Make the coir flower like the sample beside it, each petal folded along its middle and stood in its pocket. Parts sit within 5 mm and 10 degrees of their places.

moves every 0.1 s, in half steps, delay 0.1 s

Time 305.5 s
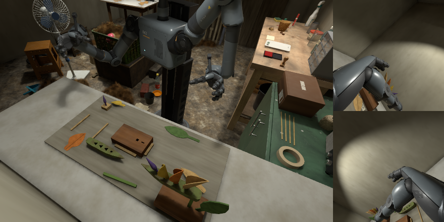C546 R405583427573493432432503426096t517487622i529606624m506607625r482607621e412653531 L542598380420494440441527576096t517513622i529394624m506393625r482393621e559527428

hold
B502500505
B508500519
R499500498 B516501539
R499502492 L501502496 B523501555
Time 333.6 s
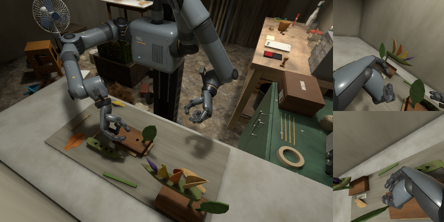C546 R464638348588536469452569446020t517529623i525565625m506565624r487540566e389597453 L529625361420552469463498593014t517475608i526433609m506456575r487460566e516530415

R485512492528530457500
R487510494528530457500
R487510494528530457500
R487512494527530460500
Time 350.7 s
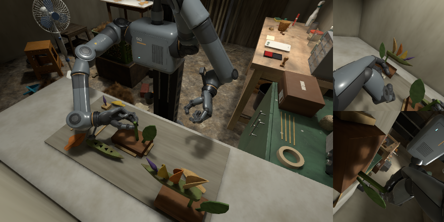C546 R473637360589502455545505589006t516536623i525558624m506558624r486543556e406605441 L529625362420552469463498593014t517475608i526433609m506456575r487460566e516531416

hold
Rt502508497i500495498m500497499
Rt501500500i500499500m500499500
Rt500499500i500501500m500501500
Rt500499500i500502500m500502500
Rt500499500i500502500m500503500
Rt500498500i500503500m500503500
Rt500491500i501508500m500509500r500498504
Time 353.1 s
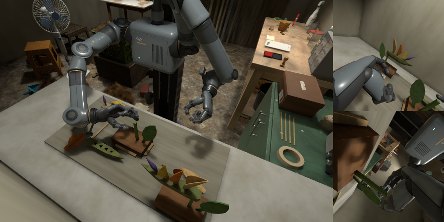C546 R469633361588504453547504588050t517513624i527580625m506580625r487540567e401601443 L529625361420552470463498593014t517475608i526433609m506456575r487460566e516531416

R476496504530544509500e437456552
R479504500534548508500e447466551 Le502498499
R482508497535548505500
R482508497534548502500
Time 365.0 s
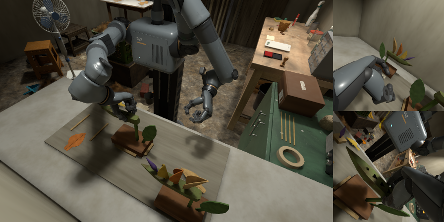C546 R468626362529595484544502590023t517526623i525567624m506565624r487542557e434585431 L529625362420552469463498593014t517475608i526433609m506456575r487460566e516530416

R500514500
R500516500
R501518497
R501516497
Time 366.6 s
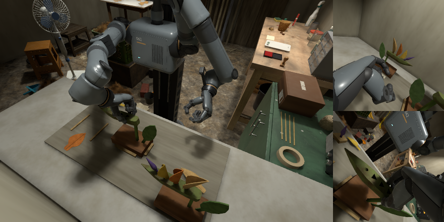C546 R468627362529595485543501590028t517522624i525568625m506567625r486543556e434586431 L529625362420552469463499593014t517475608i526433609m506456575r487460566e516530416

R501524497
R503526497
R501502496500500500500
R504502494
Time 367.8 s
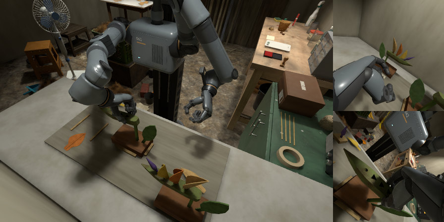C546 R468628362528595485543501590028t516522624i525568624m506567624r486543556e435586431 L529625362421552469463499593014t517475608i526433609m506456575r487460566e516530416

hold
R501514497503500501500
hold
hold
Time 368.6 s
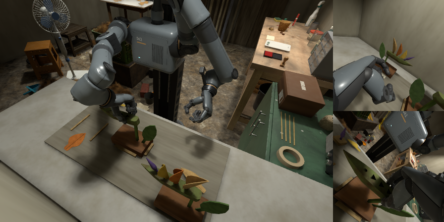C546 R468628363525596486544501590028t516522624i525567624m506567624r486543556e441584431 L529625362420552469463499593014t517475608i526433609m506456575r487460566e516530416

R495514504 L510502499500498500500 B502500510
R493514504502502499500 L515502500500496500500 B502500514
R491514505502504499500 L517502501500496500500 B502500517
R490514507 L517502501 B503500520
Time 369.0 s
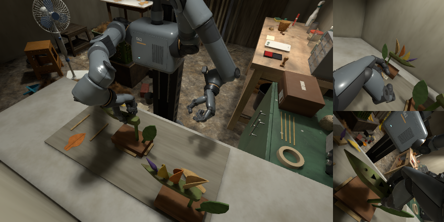C546 R469628362525596487543501590028t517522624i525568624m506567624r486543556e434587429 L533625363422552466460499592014t517475608i526433609m506456575r487460566e519530415

R489514510502504499500e452532507 L515502500500498500500 B504500521
R486516509502506499500e451534510 L512504498 B504500522
R480518511502508499500e449526510 L510504497503498501500 B503500523
R478520511502508499500 B503500523
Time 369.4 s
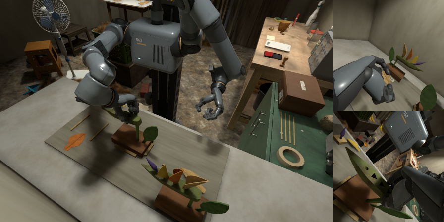C546 R471627362525596487541502591028t518522624i525567624m506566624r486543556e426591425 L543624365425552460453499588014t517475608i526433609m506456575r487460566e525531414

R480520511504506499500 L505502496 B503500522
R480520511504506499500 L503504495500500500500 B503500520
R480520509504506499500 L501504491 B503500518
R482520508504506499500 L498502492 B503500516
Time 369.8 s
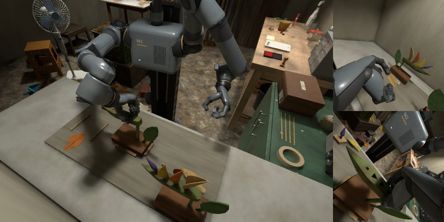C546 R471627362525596487541502591028t518521624i525567624m506566624r486543556e419595422 L551624367427552455447499585014t517475608i526433609m506456575r487460566e529531415

R483520507504506499500 L495502491500502500500 B502500513
R487520504502506499500 L493504492 B501500509
R490518501502504499500 L491504490500504500500 B501500505
R494516500504504501500 L488502489
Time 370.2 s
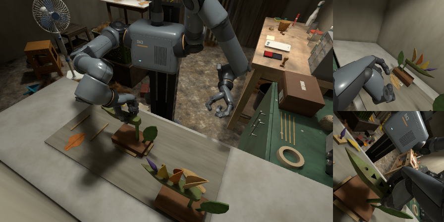C546 R470627362525596486542502591028t518521624i525567624m506566624r486543556e414597421 L555624367429552453444499583014t517475608i526433609m506456575r487460566e531531416

R494516500 L488502489501504502500
R496514499502502499500 L491502492
R497514499 L496502495
R497514499 L496502495
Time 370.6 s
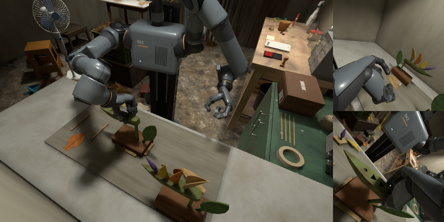C546 R469628362525596487544501590028t517521624i525567624m506566624r486543556e411598421 L553625366428552455446498584014t517475608i526433609m506456575r487460566e530531416

hold
L499502496
hold
hold
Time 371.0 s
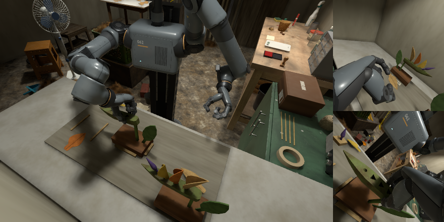C546 R468628363526596486544501590028t517521624i525567624m506566624r486543556e411598421 L552625366427552455446498584014t517475608i526433609m506456575r487460566e530531416

R503498497504500505500
R503496497507500508500t503517497m500494498e515480493
R505496496508500512500
R506492498508500512500e522468489
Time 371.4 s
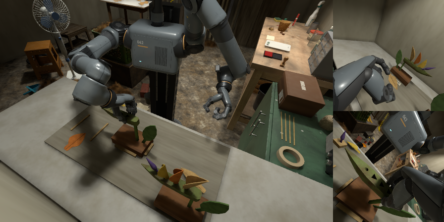C546 R468627362522597490544500590026t517524624i525567624m506566624r486543556e412596421 L552625365427552455446498584014t517475608i526433609m506456575r487460566e530531416

R506490500507500510500e524468490
R504492501507500510500e525476492
R502496499504500507500
hold
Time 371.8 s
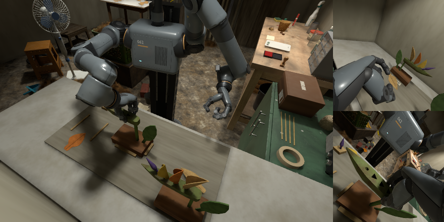C546 R469626362514599495544498590028t518523624i525568625m506567624r486543556e418591419 L552625365427552455446498584014t517475608i526433609m506456575r487460566e530530416

hold
hold
hold
R501504502
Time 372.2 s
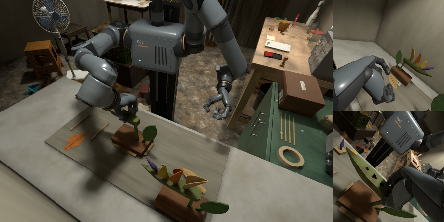C546 R469626362513599495544499590028t518522624i525568625m506567624r486543556e418590419 L552625365427552455446498584014t517475608i526433609m506456575r487460566e530530416

R500510500499498498500e492496502
R498512501499498496500e492492502 Le499502503
R498512501e492494502
R498512501499500498500e495504504
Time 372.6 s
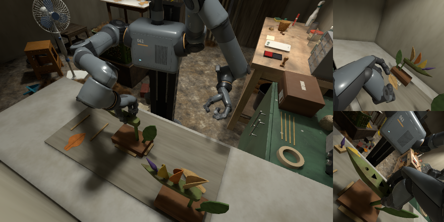C546 R469628362515599495543498590028t518522624i525568625m506567624r486543556e417589419 L552625365427552455446498584014t517475608i526433609m506456575r487460566e531530415

R500508500497498497500
R499512503
R498512501499500498500
R500512500499500496500
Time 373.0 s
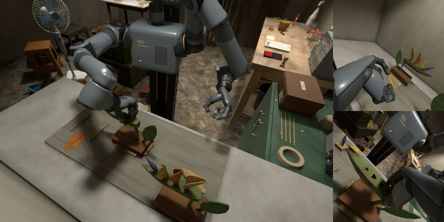C546 R469630362517598493543499591028t518522624i525568625m506567624r486543556e416590419 L552625365427552455446498584014t517475608i526433609m506456575r487460566e530530416

R500510500499498496500
R499506503
hold
hold
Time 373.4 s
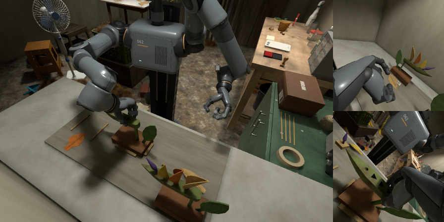C546 R468631362519598493542499591028t518522624i525568625m506567624r486543556e415591420 L552625365427552455446498584014t517475608i526433609m506456575r487460566e530530416

hold
Lt500500501i500499502m500500501
Lt499506508i501491510m500499512
Lt499519514i502477515m500490531
Lt500528513i503469511m500462545
Lt501529506i502475504m500441535
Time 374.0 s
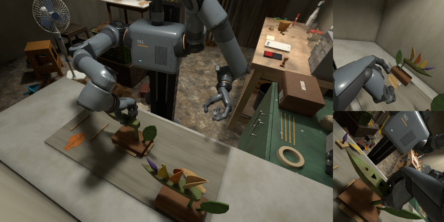C546 R468631362519598492542499591028t518522624i525568625m506567624r486543556e415591420 L552625365427552455446498584028t516482617i527421621m506455590r487460566e530530416

Lt501519500m500449516
Li501495499m500475501
Lt500504499i500497499m500491499
hold
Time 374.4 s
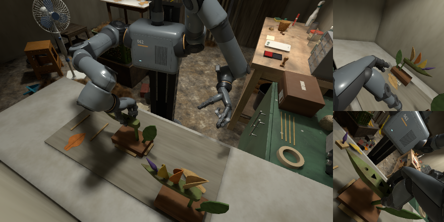C546 R468631362519598492542499591028t518522624i525568625m506567624r486543556e415591420 L552625365427552455446498584096t517511622i529395624m506396625r487460566e530530416

hold
Rt500509498i500495499m500496498 L507500481502506493500t500489502i500504501m500506500
Rt500501500i500499500m500499500 L512500460503514484500t500488502i499509501m500511500
Rt500499500i500501500m500501500 L520502439505522475500t500486501i499510500m500511500
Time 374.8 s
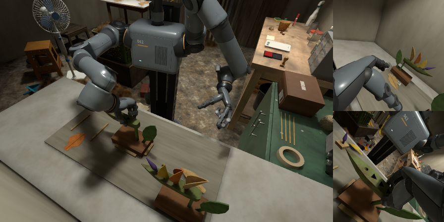C546 R468631362519598492542499591029t518522624i525568625m506567624r486543556e415591420 L552625364428554456448499585096t517511622i529397625m506395625r487460566e529531415

Rt500499500i500502500m500502500 L526502424506526467500i499508499m500512500
R501502497t500499500i500502500m500502500 L529500415506528460500i499508499m500512500
R502498499t500498500i500503500m500503500 L529500409507530458500i499511500m500512500
R502482499t500493500i501507500m500508500r500499503 L529500407507530456500t500498498i499512500m500512500e485548467
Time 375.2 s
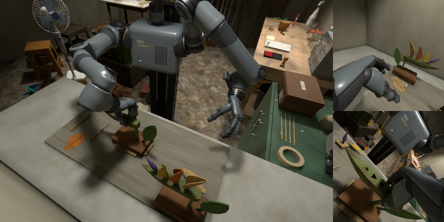C546 R469632362519598493542499591033t518520624i526570625m506569624r486543556e415592420 L558626349436571472466505594069t517496625i528410625m506411625r487460566e525537409

R502466499t500495500i501507500m500508500r500499505 L527500409504530455500t500492500i499512500m500512500e491548467
R502444499497502499500t499497500r500499505 L527496409502528455500t500488500i499512500m500512500e490554463
R498422501497506497500r500499505e493460504 L526496410500528456500t500488500i499512500m500512500e482570457
R489418506493514492500t499501500r500499505e469464514 L522498411498528454500t500490500i499506500m500506500e487572460
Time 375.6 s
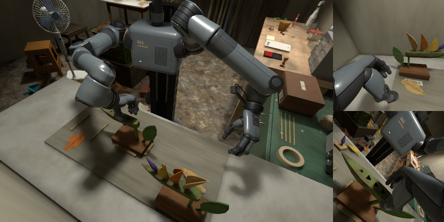C546 R469624362519598492542499591046t518515624i526578625m506577624r487542560e416589420 L565626329458590489491508599047t517489624i526426625m506427625r487460566e522549401

R482426508487520487500r500499505e443476527 L519500410496528455500t500490500i499505500m500505500
R478458511487524485500 L517498417495526458500t500489500
R478492511487526485500 L516496426494524462500t500498499i500504499m500503499
R482514510489522487500 L513498435493520466500t500494498i500505498m500504498r500500498
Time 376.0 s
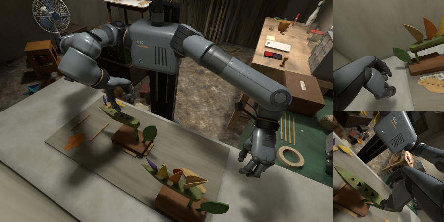C546 R466610363525595481555502584046t517516624i526578625m506578624r487540566e405583425 L570627310488599493516508598025t517476624i525434625m506435625r487460566e522563393

R488520508490516489500 L512498446493516473500t500499500i500501500m500500499r500500501
R493514504 L510498459493512479500t500494500i500501500m500501500r500499500
R500504500499502498500 L510498472495510485500t500490498i500504499m500503499r500500498
L507500483497506490500t501487496i500506498m500506498
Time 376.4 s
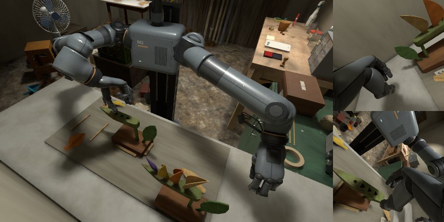C546 R463613364529591471565504576046t517516624i526578625m506578624r487540567e395588431 L573626297508599490530507595019t517472623i525437624m506437624r487460566e526570389

R503500501 Lt500503501i500497501m500497501r500500501
hold
Lr500500502
R498500501 L496498501
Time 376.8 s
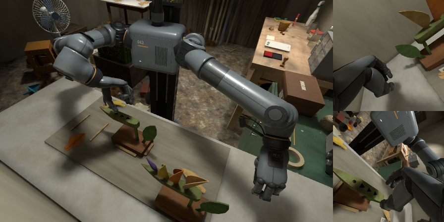C546 R464613364529591471565503576046t517516624i526578625m506578624r487540567e395588431 L574626295512599489533507594015t517468623i525437624m506437624r487460566e527571389

hold
L502500499e497508499
Le490534495
Le487552492
